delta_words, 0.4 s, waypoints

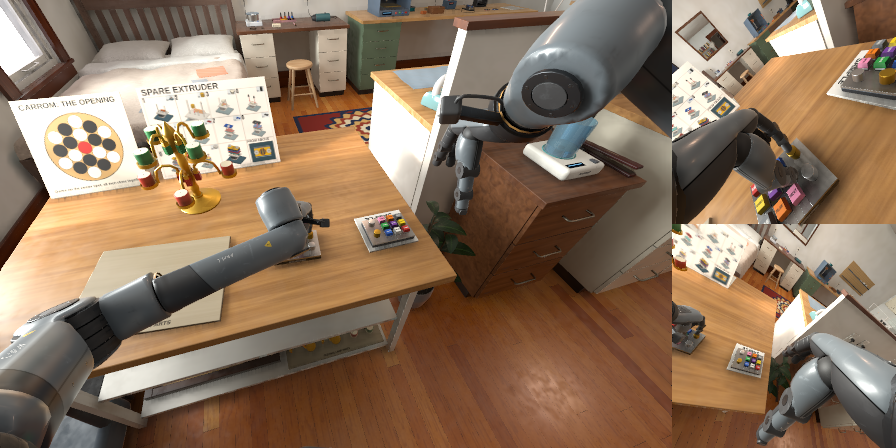R 184 263 352, 0 100 0, 7 0 100, 96, tips 17 -13 122, 29 106 123, 6 107 125, -18 107 121. L -84 554 503, 2 100 3, -6 3 -100, 12, tips 17 -26 124, 25 -64 124, 6 -44 75, -13 -40 67. Camera 1406, 0 72 70, 100 0 0

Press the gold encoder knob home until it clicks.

R down 1 away 3 tipaway 0 L up 8 near 3 tipnear 2 tipleft 1 open 3t500500500i501493502m500500500r500500499
